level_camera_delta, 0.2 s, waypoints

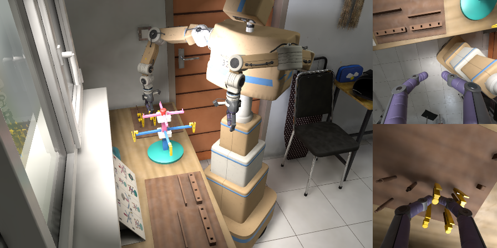R -246 1099 1745, 0 100 0, 50 0 -87, 6, tips 0 -12 145, 0 11 146. L 197 828 1189, -1 100 0, -11 0 99, 27, tips 0 22 146, 0 -22 147. Base. Camera 1177, 0 57 82, 100 1 0

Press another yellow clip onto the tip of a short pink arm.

R500478500500500500494t500532481i500457468 L500500500500500500501t500500500i500500500
